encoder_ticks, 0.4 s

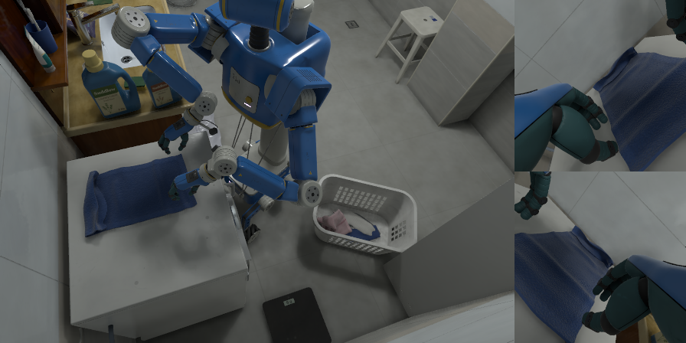R joints 114 34 -102 130 -118 93 -40, 460 -12 934, 23 -8 -97, 92 -31 24, 30, tips 16 24 125, 21 69 126, 4 70 125. L joints 27 46 -14 127 45 -78 22, 546 159 933, 22 -10 -97, -87 43 -24, 31, tips 15 -24 124, 21 -70 125, 4 -70 125. Torso joints 529. Base. Camera 738 655 1909, -38 -34 -86, -72 70 4
3346,2437,893,3523,707,3110,1589,30,16,24,125,21,69,126,4,70,125,2354,2570,1890,3498,2561,1158,2303,31,15,-24,124,21,-70,125,4,-70,125,529,0,0,2048

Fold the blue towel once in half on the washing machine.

3345,2421,915,3535,738,3121,1608,31,15,24,125,21,70,125,4,70,126,2332,2592,1910,3530,2591,1135,2309,31,15,-24,124,21,-70,125,4,-70,125,529,0,0,2048
